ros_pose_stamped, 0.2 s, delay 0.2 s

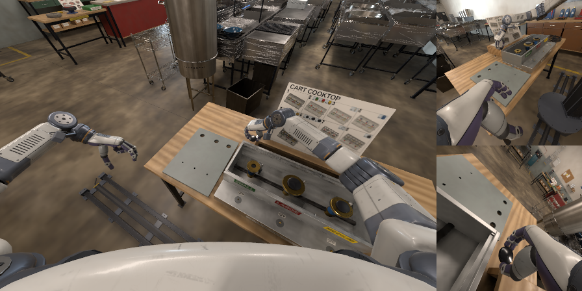R 645 -188 928, 9 -10 -99, 56 83 -3, 34, tips 15 21 124, 24 70 125, 7 70 125, -10 40 58, -21 39 53. L 441 390 1011, -44 -23 -87, -47 88 0, 72, tips 15 -3 124, 24 -90 125, 7 -90 125, -10 -40 66, -21 -39 59. Base. Head 0 52. Camera 126 0 1523, 62 0 -79, 0 -100 0
right_pose: {position: {x: 0.6449, y: -0.1879, z: 0.9282}, orientation: {x: 0.291, y: 0.954, z: -0.033, w: 0.060}}
right_gripper: {position: 0.0337}
right_thumb: {thumb_x: 0.0153, thumb_y: 0.0211, thumb_z: 0.1242}
right_index: {index_x: 0.0242, index_y: 0.0696, index_z: 0.1254}
right_middle: {middle_x: 0.0066, middle_y: 0.0698, middle_z: 0.1252}
right_ring: {ring_x: -0.0096, ring_y: 0.0401, ring_z: 0.0584}
right_little: {little_x: -0.0211, little_y: 0.0395, little_z: 0.0530}
left_pose: {position: {x: 0.4412, y: 0.3901, z: 1.0114}, orientation: {x: 0.235, y: -0.937, z: 0.061, w: 0.250}}
left_gripper: {position: 0.0722}
left_thumb: {thumb_x: 0.0148, thumb_y: -0.0028, thumb_z: 0.1245}
left_index: {index_x: 0.0242, index_y: -0.0901, index_z: 0.1252}
left_middle: {middle_x: 0.0066, middle_y: -0.0901, middle_z: 0.1253}
left_ring: {ring_x: -0.0099, ring_y: -0.0402, ring_z: 0.0657}
left_little: {little_x: -0.0211, little_y: -0.0391, little_z: 0.0595}
base: {forward: 0.0000, left: 0.0000, turn_left: 0.000}
head: {pan: -0.001, tilt: 0.907}

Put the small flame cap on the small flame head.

right_pose: {position: {x: 0.5737, y: -0.1814, z: 0.9682}, orientation: {x: 0.275, y: 0.959, z: -0.033, w: 0.060}}
right_gripper: {position: 0.0190}
right_thumb: {thumb_x: 0.0157, thumb_y: 0.0326, thumb_z: 0.1222}
right_index: {index_x: 0.0235, index_y: 0.0638, index_z: 0.1243}
right_middle: {middle_x: 0.0065, middle_y: 0.0638, middle_z: 0.1234}
right_ring: {ring_x: -0.0106, ring_y: 0.0418, ring_z: 0.0562}
right_little: {little_x: -0.0210, little_y: 0.0405, little_z: 0.0515}
left_pose: {position: {x: 0.4409, y: 0.3902, z: 1.0115}, orientation: {x: 0.235, y: -0.937, z: 0.061, w: 0.250}}
left_gripper: {position: 0.0727}
left_thumb: {thumb_x: 0.0149, thumb_y: -0.0023, thumb_z: 0.1244}
left_index: {index_x: 0.0242, index_y: -0.0902, index_z: 0.1252}
left_middle: {middle_x: 0.0065, middle_y: -0.0908, middle_z: 0.1252}
left_ring: {ring_x: -0.0100, ring_y: -0.0402, ring_z: 0.0655}
left_little: {little_x: -0.0216, little_y: -0.0392, little_z: 0.0589}
base: {forward: 0.0000, left: 0.0001, turn_left: 0.000}
